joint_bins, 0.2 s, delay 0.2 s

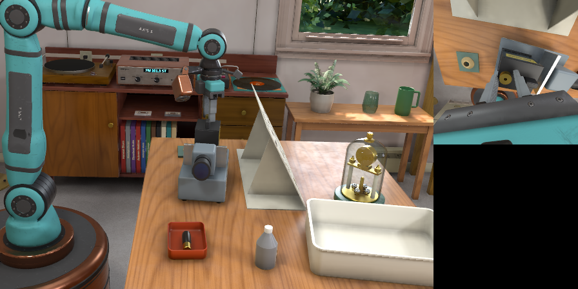R joints -19 -1 103 0 79 157, 609 191 198, 0 0 -100, 67 -74 0, 33. Camera 1094 -1246 725, -28 88 -38, 95 32 5

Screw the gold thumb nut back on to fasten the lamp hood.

128 128 128 128 129 42 77
